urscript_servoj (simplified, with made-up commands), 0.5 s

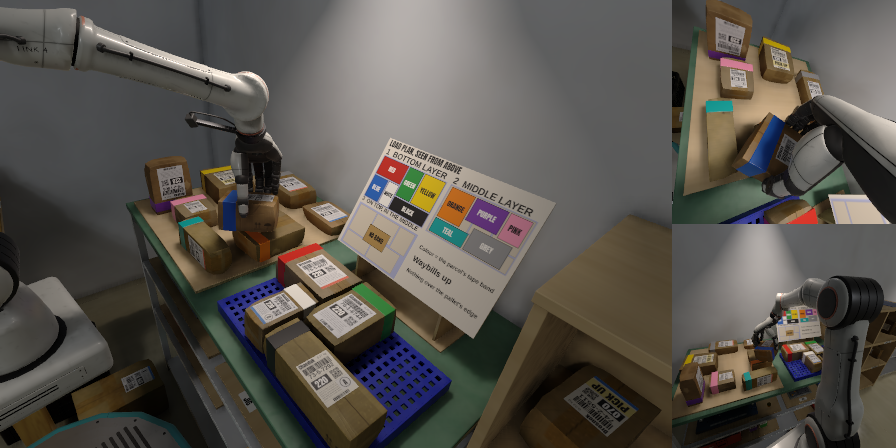R joints 14 7 102 6 68 -86, 577 -49 182, -14 -13 -98, 73 66 -20, 101, tips 22 5 177, 30 127 178, 6 127 178, -17 127 172, -39 126 155. Torso joints 476. Base. Camera 67 -735 625, 68 53 -51, 65 -76 8
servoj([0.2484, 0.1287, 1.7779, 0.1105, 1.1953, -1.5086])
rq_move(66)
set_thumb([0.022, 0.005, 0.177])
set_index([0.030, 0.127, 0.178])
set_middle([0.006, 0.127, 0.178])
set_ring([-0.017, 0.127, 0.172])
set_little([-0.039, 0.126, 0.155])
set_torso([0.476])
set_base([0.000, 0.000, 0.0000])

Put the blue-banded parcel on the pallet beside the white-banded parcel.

servoj([0.5017, 0.1240, 1.7751, 0.0707, 1.5684, -2.2305])
rq_move(93)
set_thumb([0.022, 0.024, 0.177])
set_index([0.030, 0.115, 0.178])
set_middle([0.006, 0.124, 0.178])
set_ring([-0.017, 0.124, 0.172])
set_little([-0.039, 0.127, 0.155])
set_base([0.000, 0.000, 0.0001])
